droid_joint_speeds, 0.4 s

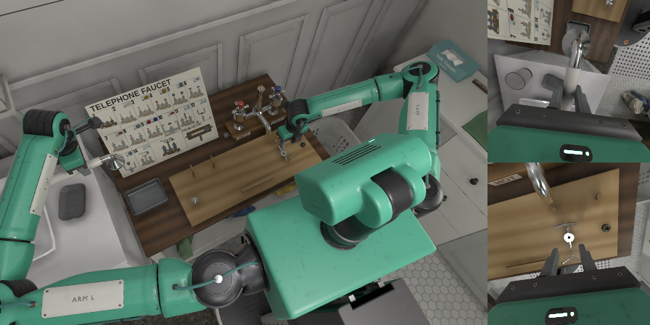R joints 91 44 -118 115 -101 65 69, 490 -197 106, 0 1 -100, 7 -100 -1, 40. L joints 102 79 -92 105 -85 99 -57, 506 498 343, 0 0 -100, -99 -13 0, 23. Torso joints 737. Base. Camera -6 270 1141, 41 -23 -88, -38 -92 7

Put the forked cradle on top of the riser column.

[-0.05, -0.02, -0.01, -0.03, -0.04, -0.03, 0.03, 0.63, 0.00, 0.00, 0.00, 0.00, 0.00, 0.00, 0.00, 1.00, 0.000, 0.000, 0.000, 0.000]
